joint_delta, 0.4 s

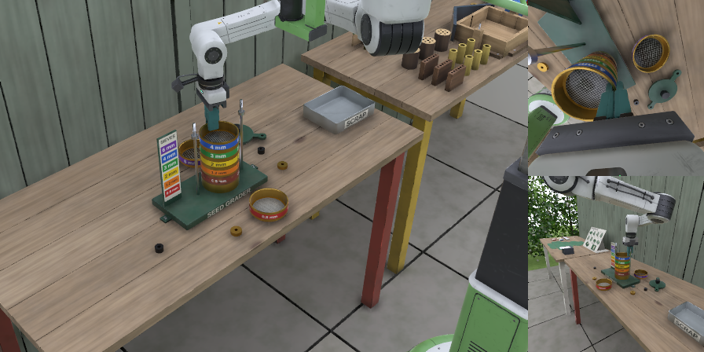R joints 33 76 -102 95 -105 79 -6, 763 140 184, 0 0 -100, 94 -33 0, 5. Torso joints 572. Base. Camera -408 1129 1201, 55 -56 -62, -71 -71 1

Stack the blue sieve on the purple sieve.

R501506504505505505502495 B500500500
